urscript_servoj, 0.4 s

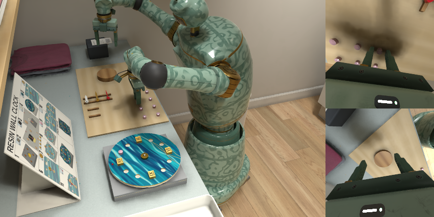R joints 145 62 -102 108 -115 129 -66, 502 -321 163, 1 0 -100, -92 40 -1, 80. L joints 132 14 -105 114 133 -88 121, 434 10 28, -1 1 -100, 0 -100 -1, 32. Torso joints 128. Base. Camera 676 1110 820, -25 -76 -60, -95 31 1
servoj([2.5297, 1.0819, -1.7747, 1.8803, -2.0154, 2.2487, -1.1565]) # right
rq_move(70) # right
servoj([2.3032, 0.2386, -1.8260, 1.9919, 2.3151, -1.5387, 2.1121]) # left
rq_move(180) # left
set_torso([0.128])
set_base([0.000, 0.000, 0.0000])

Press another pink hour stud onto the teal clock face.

servoj([2.3083, 0.2351, -1.8269, 1.9969, 2.3100, -1.5371, 2.1203]) # left
rq_move(219) # left
set_base([0.000, 0.000, -0.0004])
